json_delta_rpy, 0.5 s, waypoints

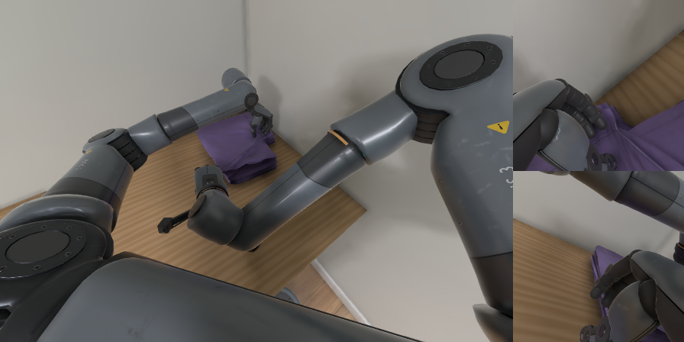R 346 224 94, 23 25 -94, 85 41 32, 34, tips 17 21 124, 26 72 125, 6 72 125, -15 73 121. L 653 136 72, -9 9 -99, -73 67 13, 30, tips 17 -22 124, 26 -69 124, 6 -69 124, -15 -71 121. Base. Head 14 52. Camera 122 19 518, 60 15 -79, 24 -97 0

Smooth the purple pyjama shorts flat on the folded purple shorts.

{"right": {"position": {"x": 0.6, "y": -0.1, "z": -0.1}, "thumb": {"thumb_x": 0.1, "thumb_y": 0.2, "thumb_z": 0.3}, "index": {"index_x": -0.1, "index_y": -0.2, "index_z": 0.0}, "middle": {"middle_x": 0.0, "middle_y": 0.1, "middle_z": 0.0}, "ring": {"ring_x": -0.4, "ring_y": 0.0, "ring_z": 0.0}}, "left": {"position": {"x": 4.3, "y": -6.1, "z": -1.9}, "rotation": {"roll": 0.0, "pitch": 0.2, "yaw": -0.1}, "grip": 0.35, "thumb": {"thumb_x": 0.0, "thumb_y": 0.0, "thumb_z": -1.0}, "index": {"index_x": 0.0, "index_y": -5.1, "index_z": 1.0}, "middle": {"middle_x": 0.0, "middle_y": -4.0, "middle_z": 1.0}, "ring": {"ring_x": -0.3, "ring_y": -0.6, "ring_z": 0.1}}, "head": {"pan": 0.1, "tilt": 0.0}}
